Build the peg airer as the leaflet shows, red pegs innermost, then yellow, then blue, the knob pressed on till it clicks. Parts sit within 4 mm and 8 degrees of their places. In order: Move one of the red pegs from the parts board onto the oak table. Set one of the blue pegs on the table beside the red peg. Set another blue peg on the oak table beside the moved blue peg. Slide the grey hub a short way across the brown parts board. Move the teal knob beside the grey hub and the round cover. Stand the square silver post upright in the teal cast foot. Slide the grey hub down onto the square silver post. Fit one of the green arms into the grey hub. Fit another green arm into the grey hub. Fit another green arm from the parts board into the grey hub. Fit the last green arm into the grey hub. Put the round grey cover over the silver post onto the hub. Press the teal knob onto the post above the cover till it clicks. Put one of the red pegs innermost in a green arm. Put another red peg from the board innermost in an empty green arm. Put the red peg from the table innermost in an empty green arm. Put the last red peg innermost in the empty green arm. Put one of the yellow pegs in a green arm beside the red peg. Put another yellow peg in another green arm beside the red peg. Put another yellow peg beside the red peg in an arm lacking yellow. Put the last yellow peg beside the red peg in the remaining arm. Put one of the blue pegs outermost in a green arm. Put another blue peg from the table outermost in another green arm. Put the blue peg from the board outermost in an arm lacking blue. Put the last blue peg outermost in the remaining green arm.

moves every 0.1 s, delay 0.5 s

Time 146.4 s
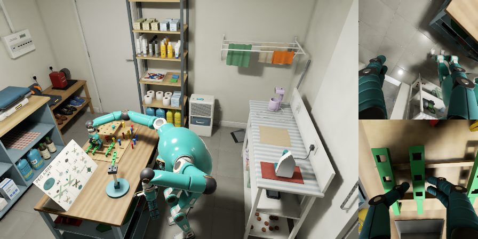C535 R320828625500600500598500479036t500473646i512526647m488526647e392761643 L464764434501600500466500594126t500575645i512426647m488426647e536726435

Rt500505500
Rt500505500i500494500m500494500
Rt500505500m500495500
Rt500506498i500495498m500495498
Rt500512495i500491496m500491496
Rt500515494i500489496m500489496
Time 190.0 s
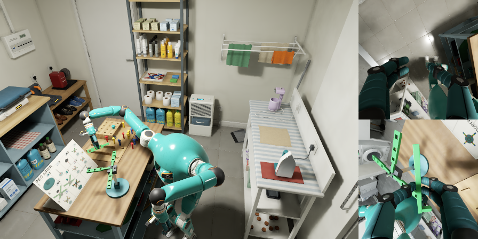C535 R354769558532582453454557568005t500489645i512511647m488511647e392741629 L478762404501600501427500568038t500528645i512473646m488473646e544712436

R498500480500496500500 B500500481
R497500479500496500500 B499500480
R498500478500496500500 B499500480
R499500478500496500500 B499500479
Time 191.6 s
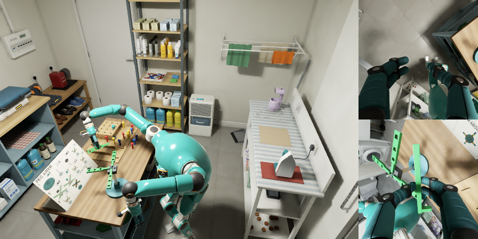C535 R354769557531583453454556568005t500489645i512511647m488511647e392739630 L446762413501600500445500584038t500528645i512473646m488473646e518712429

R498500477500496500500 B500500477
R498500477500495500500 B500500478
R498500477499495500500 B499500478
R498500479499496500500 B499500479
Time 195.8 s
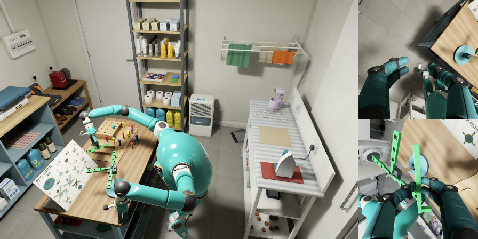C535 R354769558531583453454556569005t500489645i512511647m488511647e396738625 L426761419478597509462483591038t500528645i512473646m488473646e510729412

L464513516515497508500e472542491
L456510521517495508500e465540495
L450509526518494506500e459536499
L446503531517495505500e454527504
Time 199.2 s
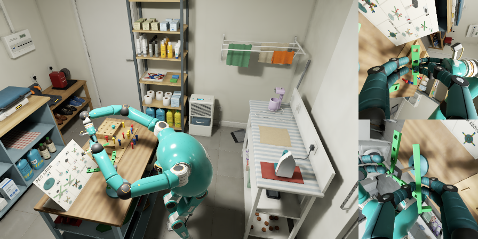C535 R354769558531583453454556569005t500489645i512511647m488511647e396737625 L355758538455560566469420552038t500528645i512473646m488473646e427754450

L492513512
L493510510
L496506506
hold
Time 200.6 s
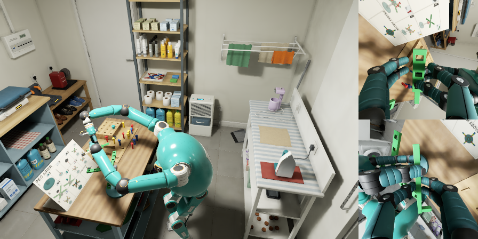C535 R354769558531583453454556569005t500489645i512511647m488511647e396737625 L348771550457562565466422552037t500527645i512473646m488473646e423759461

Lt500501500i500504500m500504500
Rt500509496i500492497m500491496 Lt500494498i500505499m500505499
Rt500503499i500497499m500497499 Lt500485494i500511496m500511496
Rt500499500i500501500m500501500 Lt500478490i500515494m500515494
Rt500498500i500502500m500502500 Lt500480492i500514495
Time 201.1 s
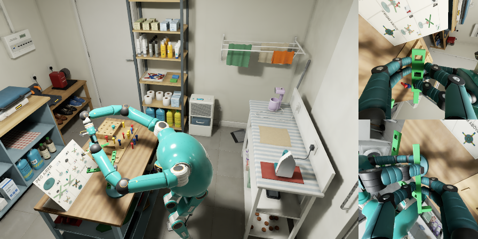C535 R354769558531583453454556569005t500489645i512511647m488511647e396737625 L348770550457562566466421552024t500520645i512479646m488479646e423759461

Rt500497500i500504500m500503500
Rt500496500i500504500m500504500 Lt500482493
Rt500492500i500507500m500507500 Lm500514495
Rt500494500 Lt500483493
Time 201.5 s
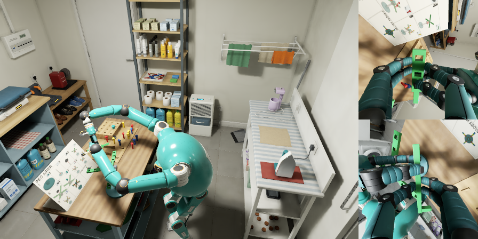C535 R354769558531583453454556569005t500488646i512511647m488511647e396737625 L348770550457562566466421552021t500519645i512481646m488481646e423759461

Li500513495m500513495
Lt500484493
Li500512496
Lt500484494
Lm500513496
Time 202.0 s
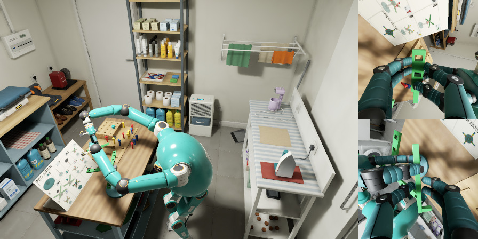C535 R354769558531583453454556569016t500483646i512516647m488516647e396737625 L348770550457562566466421552019t500518645i512482646m488481646e423759461

hold
R499498501
R496490505
R493482510
R492478512 Lt500485494m500512496
R492478512
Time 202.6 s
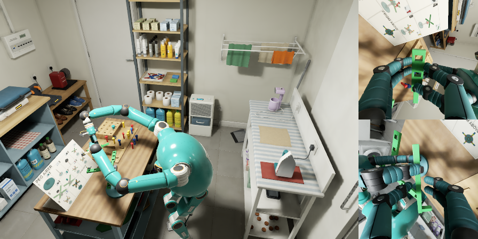C535 R354769558531583453454556569024t500479646i512520647m488520647e396737625 L348770550457562566466421552019t500518645i512482646m488481646e423759461

R492478512 Lt500486494i500511496
R492479511
R495487507
R498496502
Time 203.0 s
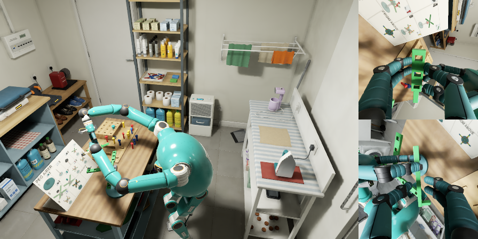C535 R352764561531583453454556569024t500479646i512520647m488520647e396736624 L348770550457562566466421552019t500518645i512482646m488481646e423759461

hold
hold
R503508522502511500500t500492500i500508500m500508500 L507487498502493497500
R507516544504523499500t500484500i500516500m500516500 L515475495503485494500
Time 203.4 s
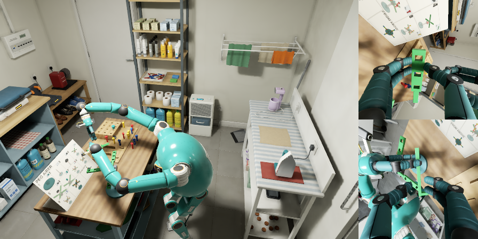C535 R349755566531582453454557568024t500479646i512520647m488520647e396733619 L348770550457562566466421552020t500518645i512481646m488481646e423759461

R511518555504528499500t500480500i500520500m500520500 L524477495504478490500
R511519554503528499500 L530488494505473487500
R509519550504527498500 L530494491506471486500
R508520550504528498500 L530494490506470486500
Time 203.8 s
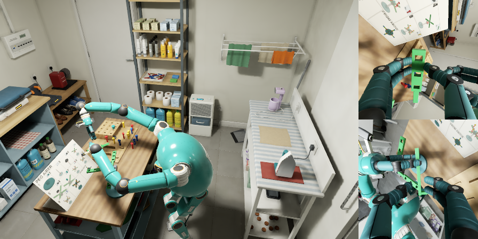C535 R349755566531583453455556569024t500479646i512520647m488520647e395733618 L349770550457562566465421551020t500518645i512481646m488481646e423759461

R509518551504527499500 L530494491506471485500
R510519553504527499500 L530494492506470485500
R509518551504527498500 L530495492506470485500
R508519550505527498500 L530495491506470485500
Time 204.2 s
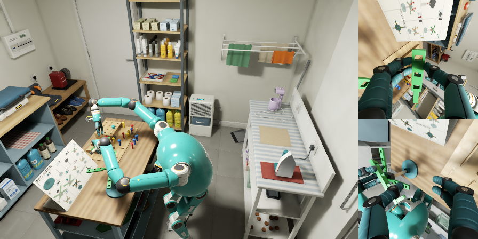C535 R353763589512585449488552584062t500460646i512539647m488539647e409735644 L359762547446566552439426529019t500518645i512481646m488481646e425751456

R508519550505527499500 L529495491506470485500
R509519550505527499500e535507517 L530495492506470485500
R509518550504528499500 L530494492506471485500
R508518549504527499500 L529494491506471486500
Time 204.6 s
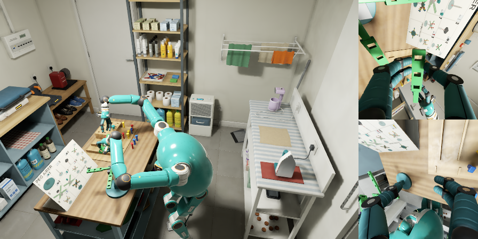C535 R356771611493588453524547585065t500458646i512540647m488541647e426739660 L372760542441574533420440492019t500518645i512481646m488481646e427742455

R509520550505527498500e516502506 L528495491506470486500e508477507
R508519550505527498500 L528495491505470485500e513471504
R509518550504527499500 L528494490505471485500e516470501
R508517547504526499500 L529495490506471485500e518471499
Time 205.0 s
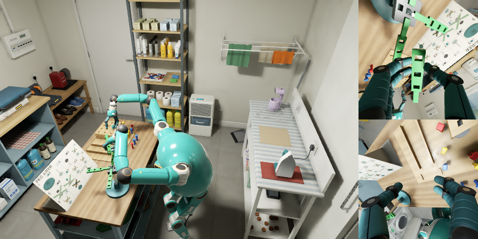C535 R360779632478591464558542570065t500458646i512541647m488541647e442741669 L385758537447584515422459452019t500518645i512481646m488481646e429734459

R505510529503516499500 L529494490506470486500e518474497
R502504510502506500500 L528496490506470486500e519477495
L527498489506471486500e521477493
L527504489506472486500e518484490
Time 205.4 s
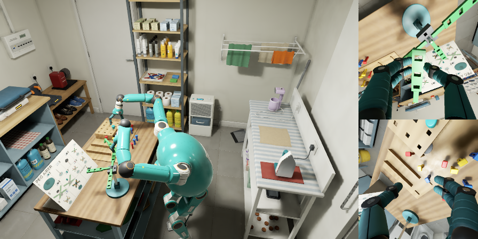C535 R363788654469593480582536544065t500458646i512541647m488541647e453743672 L397756533462593501445479419019t500518645i512481646m488481646e432725462

L522520492505477489500e508497487
L514539494503484492500e502505488
L507547497501492495500e502502493
L502544499e501500498
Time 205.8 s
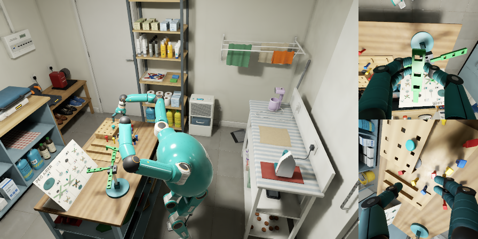C535 R365792665467594490590535527065t500458646i512541647m488541647e459743673 L410754528482598497483494402019t500518645i512481646m488481646e440713460

R500499500 L500526500e501498500
L500510500
hold
hold
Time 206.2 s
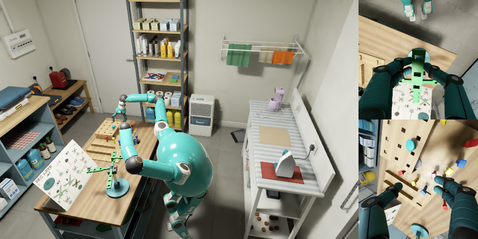C535 R365792665467594490590534528065t500458646i512541647m488541647e459743673 L419766525498600500513500401019t500518645i512481646m488481646e445710455

hold
hold
hold
L500499498502500498500
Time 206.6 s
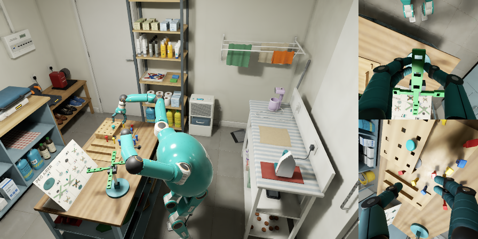C535 R365791665467594490590535528065t500458646i512541647m488541647e459743673 L419775525498600500513500401019t500518645i512481646m488481646e445710455

L500499496503500496500
L500501496
L500504499
L501506500
L501506500
L500504500
hold
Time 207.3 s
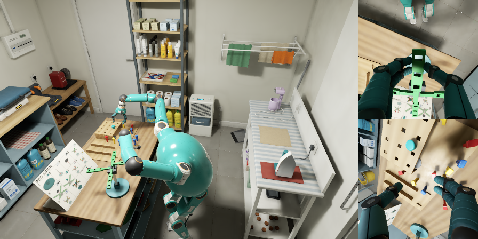C535 R365791665467594490590535528065t500458646i512541647m488541647e459743673 L419775524501600502513502401019t500518645i512481646m488481646e445711453

L500501500
hold
hold
hold
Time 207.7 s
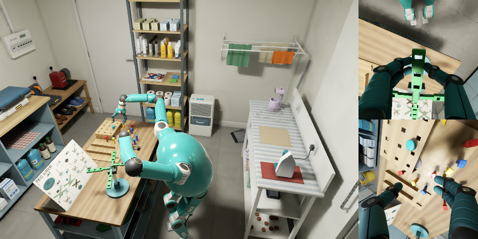C535 R365791665467594490590535528065t500458646i512541647m488541647e459743673 L419777524502600502513502401019t500518645i512481646m488481646e444712453

hold
L500507500
L500513500
L500513500500501499500
L500510500t500486495m500513495
hold
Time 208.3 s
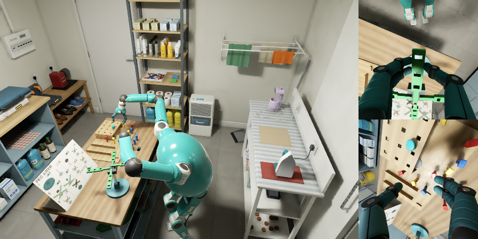C535 R365791665467594490590535528065t500458646i512541647m488541647e459743673 L419778523502600502513502401019t500518645i512481646m488481646e444712453

hold
L501500500
hold
L500500500
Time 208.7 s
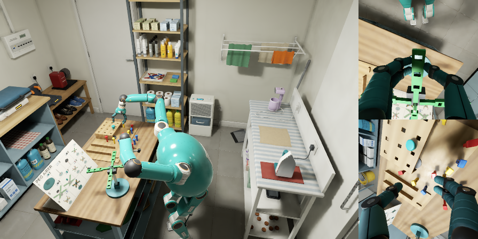C535 R365791665467594490590535528065t500458646i512541647m488541647e459743673 L419782523502600502513502401019t500518645i512481646m488481646e443714453

hold
Lt500489496i500508497m500509497
Lt500496499i500503499m500503499
Lt500501500i500499500m500499500
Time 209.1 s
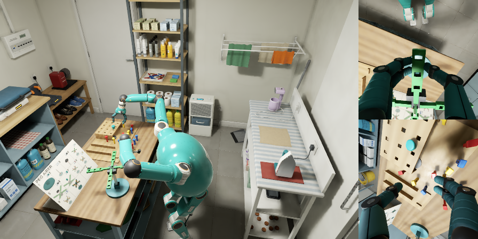C535 R365791665467594490590535528065t500458646i512541647m488541647e459743673 L419783523503600502512502401020t500518645i512482646m488482646e442715453

Lt500502500i500498500m500498500
Lt500503500i500497500m500497500
Lt500504500i500496500m500496500
Lt500512500i500488500m500488500
Lt500517500i500484500m500484500
hold
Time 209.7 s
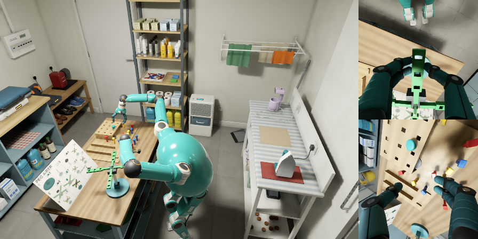C535 R365791665467594490590535528065t500458646i512541647m488541647e459743673 L419783523503600502512502401022t500519645i512481646m488481646e442714453

hold
hold
hold
hold
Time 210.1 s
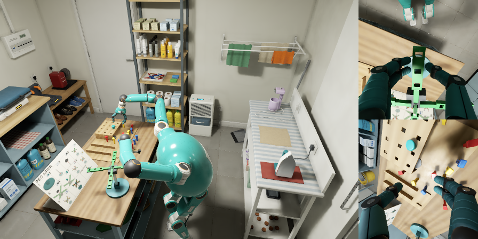C535 R365791665467594490590535528065t500458646i512541647m488541647e459743673 L419783523503600502512502401032t500525646i512476646m488476646e442714453

hold
hold
hold
L500496500
L500478499
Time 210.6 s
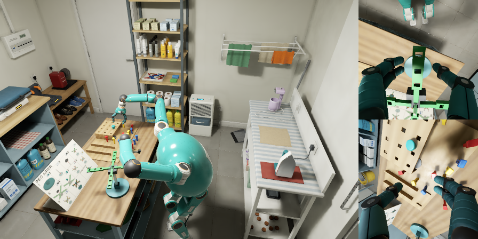C535 R365791665467594490590535528065t500458646i512541647m488541647e459743673 L419783523503600502512502401059t500539645i512463646m488463646e442714453

L502461496
L508466481
R500501500 L515482465499500500500
R498506500498499504500 L518497455
R495512501496498509500 L519504453
R494514502496498512500 L519508453499500500500
R495514503496498512500 L520508453499500501500
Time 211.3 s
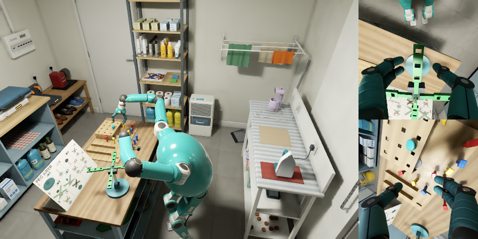C535 R365791665467594490590535528065t500458646i512541647m488541647e459743673 L420774523502600503512502401059t500539645i512463646m488463646e445712452

R495515502495498512500 L520508452e540513464
R494515502495498512500 L520507452
R494515502496498512500 L519507452
R495515503496498511500 L519508452499500500500
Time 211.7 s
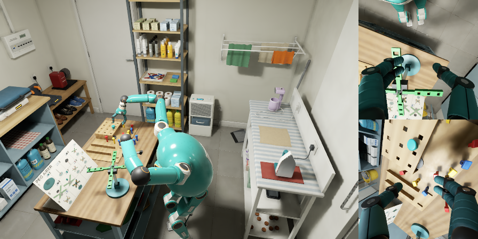C535 R364794665461591487587541528065t500458646i512541647m488541647e461744674 L427771505502600502512502401059t500539645i512463646m488463646e456713437

R495515502496498511500 L519508452
R494515502496498512500 L520508452
R493517501496498511500 L520508452498500500500
R491518500496499510500e499516501 L520507452
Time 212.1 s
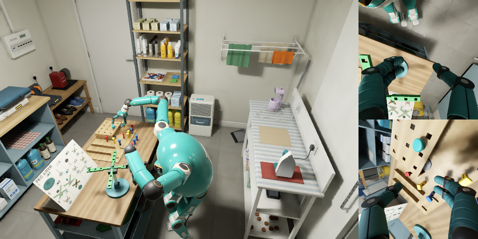C535 R361800666446582480577557527065t500458646i512541647m488541647e467747675 L435774485501600502512502401059t500539645i512463646m488463646e473719420

R488519498497499507500e492506500 L520507452
R486518496e483500500 L520508452499499500500
R485517494 L520508452
R487516494 L520508452e538519505
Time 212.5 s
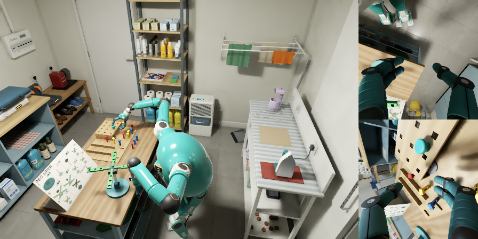C535 R358806667434570474566571526065t500458646i512541647m488541647e470753675 L443778464501600502512502401059t500539645i512463646m488463646e493729410

R492511497 L520508452e534520506
L520507454498500500500e530517507
L520507455
L517507460
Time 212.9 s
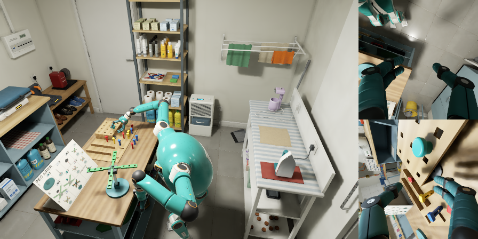C535 R353814666428562470557578524065t500458646i512541647m488541647e467757676 L452781444500600501512501401059t500539645i512463646m488463646e514739407

L510504476
L503501492
hold
hold
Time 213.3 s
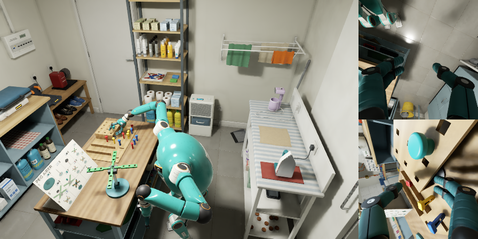C535 R349818664428562470557578524065t500458646i512541647m488541647e462757675 L460784424500600501513501401059t500539645i512463646m488463646e530746409

L500500500
hold
R499500500
R496503498
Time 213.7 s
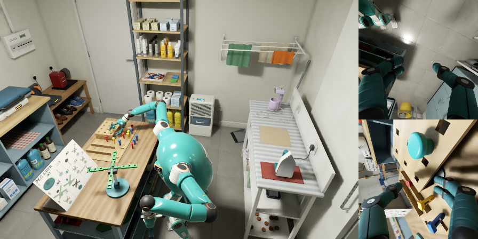C535 R349818664428562470558578524065t500458646i512541647m488541647e462757675 L464786412500600500513500401059t500539645i512463646m488463646e536749412

R493506497
R491508496
R491508496
R491507496e487497498
R492507497e486491497
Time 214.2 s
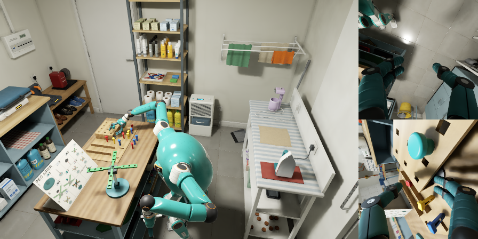C535 R349819664428562470558578524065t500458646i512541647m488541647e462757675 L464786412500600500513500401059t500539645i512463646m488463646e536749412

R494508497500500501500e484485496
R497509499
R499506501
hold
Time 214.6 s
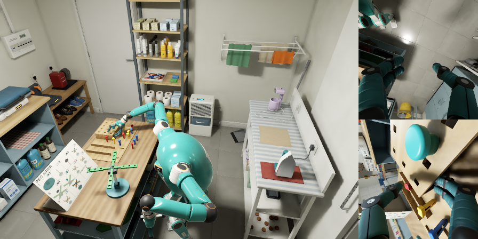C535 R345822662428562470558578524065t500458646i512541647m488541647e457758675 L464786412500600500513500401059t500539645i512463646m488463646e536749412

hold
hold
hold
R500501500
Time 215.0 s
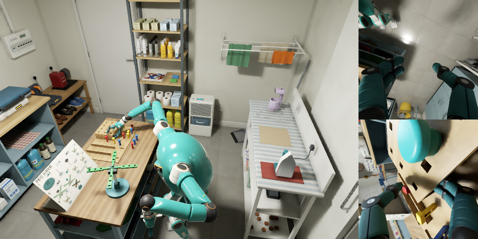C535 R343825662427562470557579524065t500458646i512541647m488541647e451752674 L464786412500600500513500401059t500539645i512463646m488463646e536748412

R500502500
hold
hold
Ri500502500m500502500
hold
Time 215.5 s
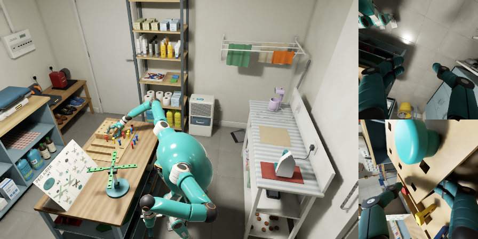C535 R343825662427562470557579524065t500458646i512541647m488541647e450752673 L464786412500600500513500401059t500539645i512463646m488463646e536748412

Rm500503500
Ri500503500
hold
R500502500i500503500m500503500
Rm500504500
R500503500i500504500
hold
Rm500505500
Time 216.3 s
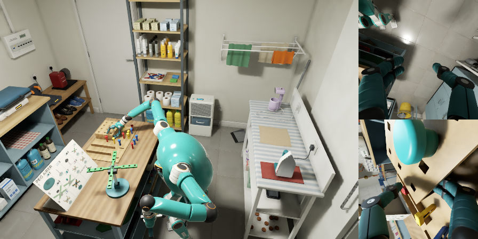C535 R343826662427562470557579524064t500458646i512540647m488540647e449751673 L464786412500600500513500401059t500539645i512463646m488463646e536748412

Ri500505500m500506500
R500502500500500500500i500506500
Ri500506501
Ri500506501m500507501
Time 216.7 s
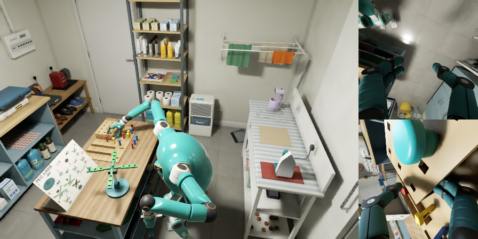C535 R343826662427562470557579524064t500458646i512539646m488539646e448750673 L464786412500600500513500401059t500539645i512463646m488463646e536748412

R501502500i500506501
R502502501i500507501
R504503503
R507503505m500507500
